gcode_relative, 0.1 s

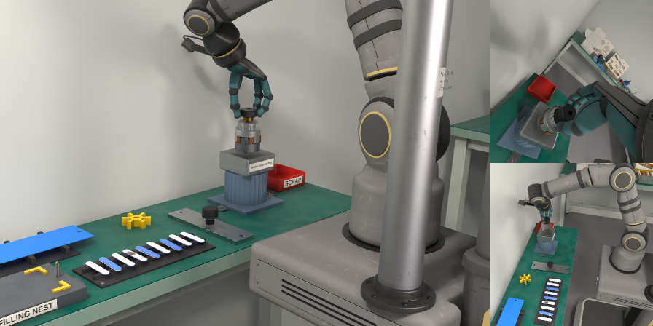R 469 -81 988, 0 -1 -100, -16 -99 1, 32, tips 13 17 105, 20 61 106, 5 63 105. Base. Camera -483 821 1264, 70 -66 -28, -68 -73 3

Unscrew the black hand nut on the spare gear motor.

G91 G1 X0.3 Y-0.4 Z1.0 A0.3 B0.3 C0.5 S15.3
M100 (thumb) 0.0 2.1 0.1
M100 (index) -0.9 2.1 0.1
